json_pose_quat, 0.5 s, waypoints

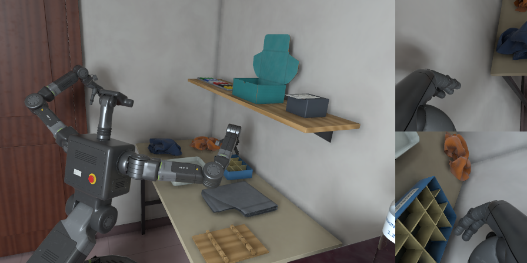R 650 -443 963, 44 -26 -86, 64 76 9, 40, tips 15 19 124, 24 74 125, 7 74 125, -10 40 66, -22 38 59. L 409 419 1164, 0 0 -100, -100 0 0, 96, tips 15 12 123, 21 -106 124, 4 -106 125, -13 -107 122, -28 -104 102. Base. Camera -795 -1004 1566, 83 47 -31, 51 -86 5
{"right": {"position": [0.650, -0.443, 0.963], "rotation": [0.260, 0.339, 0.903, -0.048], "gripper": 0.040, "thumb": [0.015, 0.019, 0.124], "index": [0.024, 0.074, 0.125], "middle": [0.007, 0.074, 0.125], "ring": [-0.010, 0.040, 0.066], "little": [-0.022, 0.038, 0.059]}, "left": {"position": [0.409, 0.419, 1.164], "rotation": [0.000, 0.707, -0.708, 0.002], "gripper": 0.096, "thumb": [0.015, 0.012, 0.123], "index": [0.021, -0.106, 0.124], "middle": [0.004, -0.106, 0.125], "ring": [-0.013, -0.107, 0.122], "little": [-0.028, -0.104, 0.102]}, "base": [0.000, 0.000, 0.000]}

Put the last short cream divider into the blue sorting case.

{"right": {"position": [0.607, -0.477, 0.978], "rotation": [0.257, 0.339, 0.904, -0.048], "middle": [0.006, 0.075, 0.125], "ring": [-0.010, 0.040, 0.065], "little": [-0.021, 0.038, 0.059]}, "left": {"position": [0.408, 0.419, 1.164]}}
